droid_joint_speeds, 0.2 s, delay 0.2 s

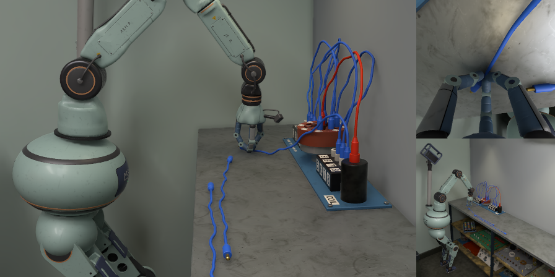R joints -4 33 105 10 38 141, 454 65 14, -7 11 -99, -82 -57 -1, 0, tips 0 -12 146, 5 4 146, -4 4 141. Torso joints 276. Base. Camera 331 -1387 432, 0 97 -25, 100 -1 -5

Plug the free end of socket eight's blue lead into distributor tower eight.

[0.01, -0.23, 0.07, -0.01, 0.05, -0.10, 0.79, 0.000, -0.037, 0.041, 0.033, 0.017, 0.063, -0.037, 0.019, 0.053, 0.000, 0.000, 0.000, 0.00]
